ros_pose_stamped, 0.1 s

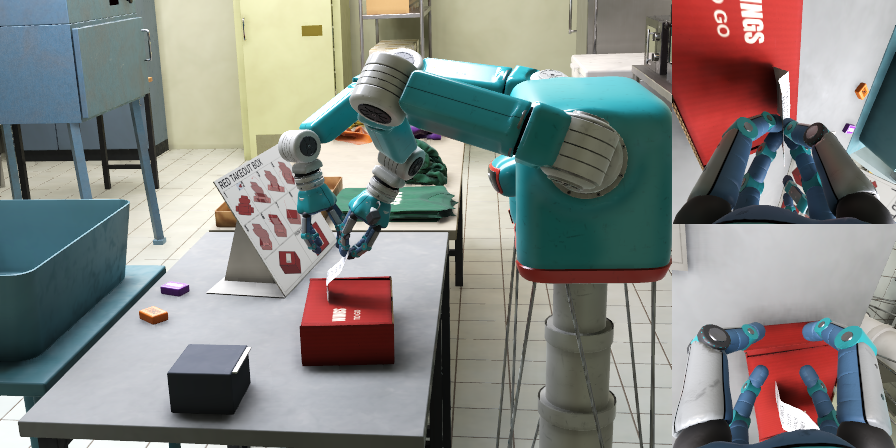R 500 -167 148, -23 -3 -97, -76 63 16, 50, tips 0 -32 123, 31 0 123, 0 32 123, -31 0 123. L 441 -32 173, 51 5 -86, 53 76 36, 0, tips 0 4 124, 9 0 123, 0 -9 123, -7 0 123. Base. Camera 198 1634 714, 15 -95 -28, -99 -14 -4
right_pose: {position: {x: 0.4999, y: -0.1665, z: 0.1481}, orientation: {x: 0.429, y: -0.896, z: -0.037, w: 0.111}}
right_gripper: {position: 0.0499}
right_thumb: {thumb_x: 0.0000, thumb_y: -0.0317, thumb_z: 0.1231}
right_index: {index_x: 0.0313, index_y: 0.0000, index_z: 0.1229}
right_middle: {middle_x: 0.0000, middle_y: 0.0316, middle_z: 0.1232}
right_ring: {ring_x: -0.0315, ring_y: 0.0000, ring_z: 0.1230}
left_pose: {position: {x: 0.4410, y: -0.0316, z: 0.1727}, orientation: {x: 0.324, y: 0.907, z: 0.114, w: 0.242}}
left_gripper: {position: 0.0000}
left_thumb: {thumb_x: 0.0000, thumb_y: 0.0039, thumb_z: 0.1239}
left_index: {index_x: 0.0087, index_y: 0.0000, index_z: 0.1231}
left_middle: {middle_x: 0.0000, middle_y: -0.0086, middle_z: 0.1229}
left_ring: {ring_x: -0.0070, ring_y: 0.0000, ring_z: 0.1235}
base: {forward: 0.0000, left: 0.0000, turn_left: 0.000}

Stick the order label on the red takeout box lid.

right_pose: {position: {x: 0.4997, y: -0.1662, z: 0.1484}, orientation: {x: 0.429, y: -0.896, z: -0.037, w: 0.111}}
right_gripper: {position: 0.0498}
right_thumb: {thumb_x: 0.0000, thumb_y: -0.0318, thumb_z: 0.1235}
right_index: {index_x: 0.0316, index_y: 0.0000, index_z: 0.1230}
right_middle: {middle_x: 0.0000, middle_y: 0.0319, middle_z: 0.1233}
right_ring: {ring_x: -0.0318, ring_y: 0.0000, ring_z: 0.1231}
left_pose: {position: {x: 0.4322, y: -0.0324, z: 0.1555}, orientation: {x: 0.323, y: 0.903, z: 0.119, w: 0.256}}
left_gripper: {position: 0.0001}
left_thumb: {thumb_x: -0.0010, thumb_y: -0.0110, thumb_z: 0.1139}
left_index: {index_x: -0.0033, index_y: 0.0050, index_z: 0.1161}
left_middle: {middle_x: -0.0020, middle_y: 0.0017, middle_z: 0.1161}
left_ring: {ring_x: 0.0082, ring_y: 0.0000, ring_z: 0.1143}
